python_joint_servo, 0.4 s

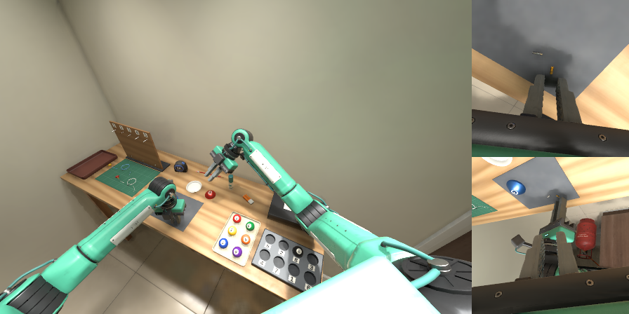R joints 41 20 -25 90 -105 95 103, 634 -95 1003, -2 69 -72, -90 -32 -29, 16. L joints 48 20 -63 85 -130 95 33, 599 80 826, 0 0 -100, -35 -94 0, 16. Torso joints 705. Camera 137 -30 1506, 73 -26 -63, -34 -94 0
right.servo_j([0.718, 0.354, -0.444, 1.572, -1.839, 1.652, 1.801])
right.gripper.move(0.016)
left.servo_j([0.845, 0.346, -1.093, 1.479, -2.263, 1.653, 0.579])
left.gripper.move(0.016)
torso.move(0.705)

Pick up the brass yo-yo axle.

left.servo_j([0.839, 0.342, -1.102, 1.458, -2.269, 1.632, 0.562])
